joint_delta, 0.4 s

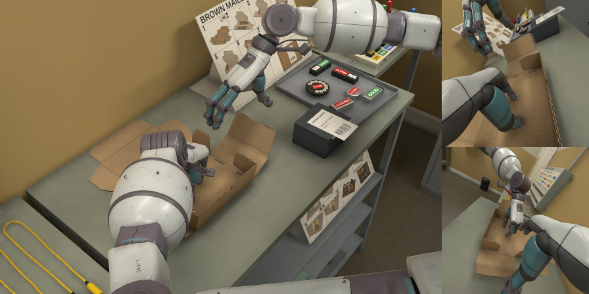R joints 91 46 -68 89 104 -63 -42, 754 -134 138, -4 11 -99, 23 97 10, 119, tips 21 -31 142, 30 146 143, 6 146 145. L joints 93 40 -84 91 84 -47 -19, 752 51 23, 1 0 -100, -41 91 0, 27, tips 21 -23 153, 22 -87 154, 8 -54 92. Torso joints 467. Base. Camera 141 670 952, 48 -56 -68, -76 -65 0

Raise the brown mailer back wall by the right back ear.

R580463415516323472845500t500507504i500492506m500492505 L490497496490499509490499t500496500i500498501m500500500 T499 B500500500
